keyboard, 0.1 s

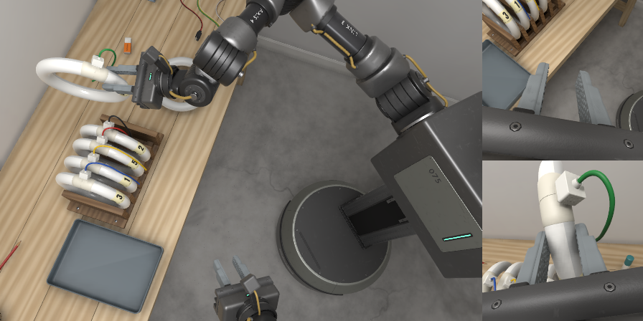R -219 736 424, -95 28 17, 13 -15 98, 29. L 43 787 35, -34 65 68, 94 26 22, 32. Camera 1141, 9 95 31, 100 -9 0

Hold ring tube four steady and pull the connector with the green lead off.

R> d11 s17 i4 q5 j1 x29
